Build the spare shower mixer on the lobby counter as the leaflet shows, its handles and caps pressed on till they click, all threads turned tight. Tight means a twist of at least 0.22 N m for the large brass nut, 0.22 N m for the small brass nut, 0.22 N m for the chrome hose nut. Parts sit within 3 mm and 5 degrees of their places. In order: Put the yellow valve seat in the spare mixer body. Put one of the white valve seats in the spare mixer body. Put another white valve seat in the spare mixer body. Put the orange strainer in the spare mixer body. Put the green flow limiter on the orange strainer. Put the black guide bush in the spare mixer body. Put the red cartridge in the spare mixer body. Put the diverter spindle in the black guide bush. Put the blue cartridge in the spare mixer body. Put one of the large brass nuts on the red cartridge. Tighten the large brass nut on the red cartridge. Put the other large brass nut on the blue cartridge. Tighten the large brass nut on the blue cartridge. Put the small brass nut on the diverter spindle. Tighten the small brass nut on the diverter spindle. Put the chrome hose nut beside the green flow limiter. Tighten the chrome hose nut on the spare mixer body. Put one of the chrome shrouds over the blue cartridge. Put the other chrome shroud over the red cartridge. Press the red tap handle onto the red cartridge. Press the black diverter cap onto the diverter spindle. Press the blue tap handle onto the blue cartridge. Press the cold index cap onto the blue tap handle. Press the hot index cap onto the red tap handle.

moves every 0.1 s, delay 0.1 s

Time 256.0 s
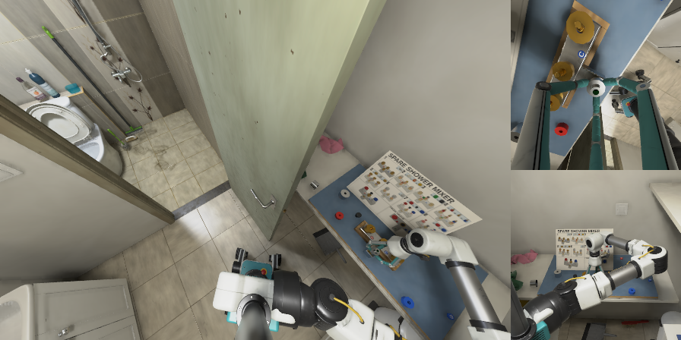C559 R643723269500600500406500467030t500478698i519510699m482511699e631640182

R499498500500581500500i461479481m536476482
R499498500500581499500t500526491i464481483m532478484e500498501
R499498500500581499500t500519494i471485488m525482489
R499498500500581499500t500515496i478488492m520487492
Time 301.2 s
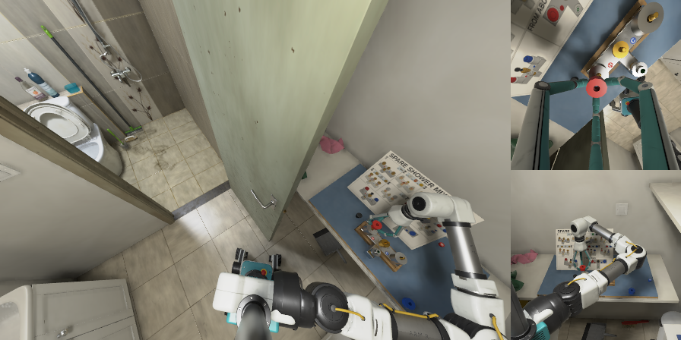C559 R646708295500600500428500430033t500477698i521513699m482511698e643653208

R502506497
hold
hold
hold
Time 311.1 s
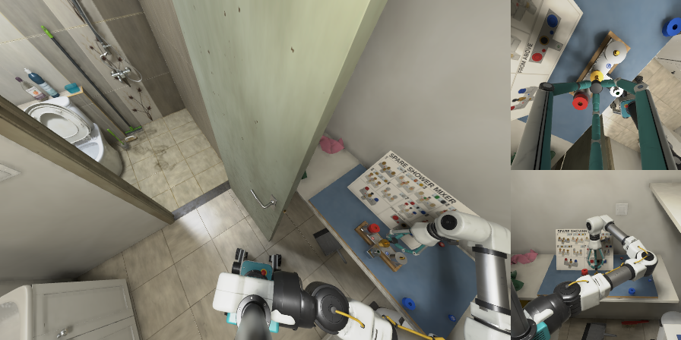C559 R657706278500600500422500437020t500484698i515509698m486508698e638654193

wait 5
R499498500
hold
hold
R498504500
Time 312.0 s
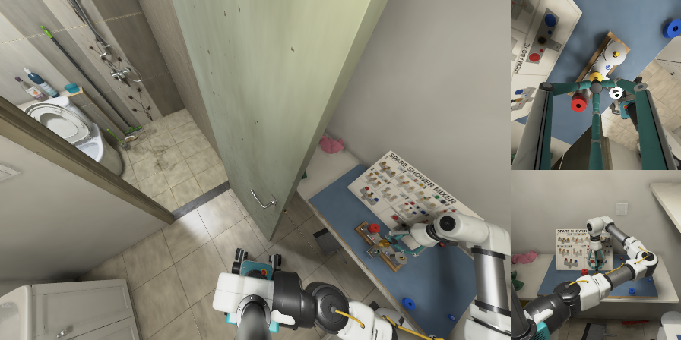C559 R657707278500600500422500437020t500484698i515509698m486508698e638654193

R497510499
R497514499
R498513499
R499509499
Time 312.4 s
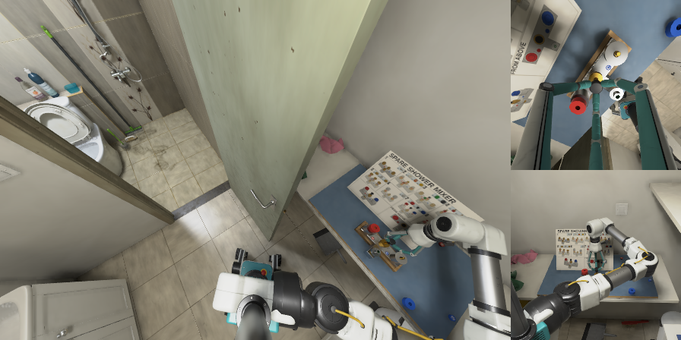C559 R657711278500600500422500437020t500484698i515508698m486508698e638653192

Rt500521493i467482484m532483485
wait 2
R498499500
Rt500520493m531484485
Rt500523492i465481482m533482483
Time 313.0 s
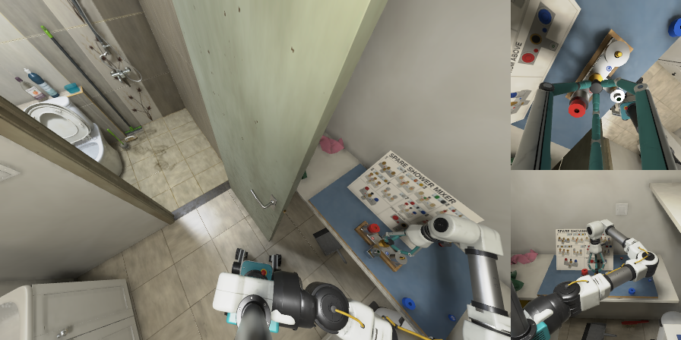C559 R657712278500600500422500437020t500484698i515509698m487508698e638653192

Rt500525491i463480481m536481482
R499499500i462479480m537480481
R499501499
R499503499m536481481
R499506499
R498508499
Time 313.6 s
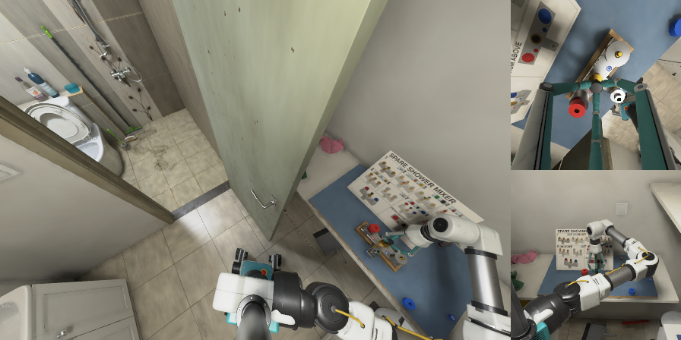C559 R657712278500600500422500437020t500484698i515508698m487508698e638653192

R499511499
R499513499t500527490i460479479m538480480
R499514500t500530487i460478479m537478480
Rt500532486i459477478m539477478
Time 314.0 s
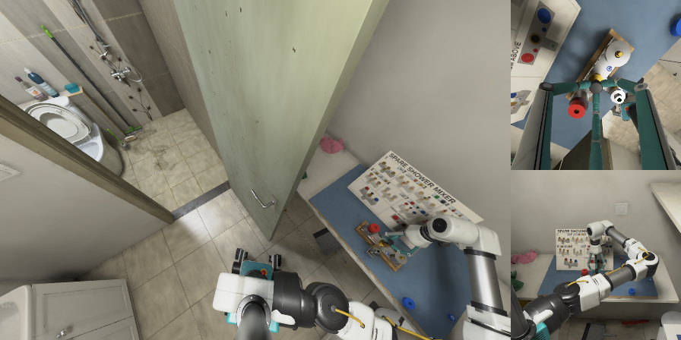C559 R658713279500600500422501437020t500484698i515508698m487508697e639653192

R499509500t500533485i457476476m541476477
R499503500t500538483i451473472m546473473
R499499500t500539482i450472470m547473471e500503499
R499497500m548472470e500503499
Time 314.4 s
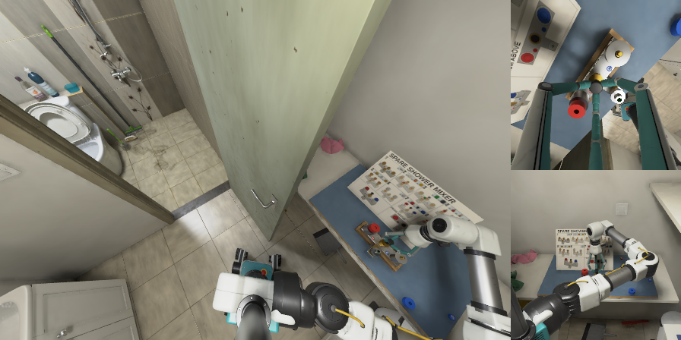C559 R658713279500600500422500437019t500484697i515508698m487507697e639653193

R499496499t500539482i450472469e500503500
R499496499
hold
hold
